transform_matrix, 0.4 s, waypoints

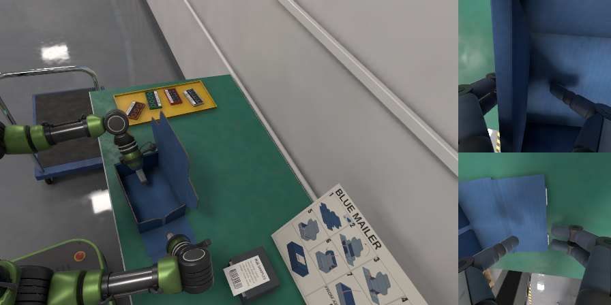R 474 -240 35, 0 12 -99, 2 -99 -12, 46, tips 0 -32 130, 12 31 131, -12 31 131. L 473 123 6, 18 5 -98, 3 -100 -5, 44, tips 0 31 129, 12 -31 130, -12 -30 130. Base. Camera 353 -502 913, 40 50 -76, 88 -45 16
right matrix: 1.000 0.024 0.001 0.474 0.024 -0.992 0.124 -0.240 0.004 -0.124 -0.992 0.035; gripper: 0.046; thumb: 0.000 -0.032 0.130; index: 0.012 0.031 0.131; middle: -0.012 0.031 0.131
left matrix: 0.984 0.028 0.177 0.473 0.019 -0.999 0.050 0.123 0.178 -0.046 -0.983 0.006; gripper: 0.044; thumb: 0.000 0.031 0.129; index: 0.012 -0.031 0.130; middle: -0.012 -0.030 0.130
base: 0.000 0.000 0.000

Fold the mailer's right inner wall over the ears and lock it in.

right matrix: 0.999 0.040 -0.002 0.484 0.040 -0.991 0.124 -0.235 0.003 -0.124 -0.992 0.000; middle: -0.012 0.032 0.131
left matrix: 0.984 0.032 0.173 0.473 0.020 -0.997 0.072 0.123 0.175 -0.067 -0.982 -0.003; gripper: 0.055; thumb: 0.000 0.041 0.133
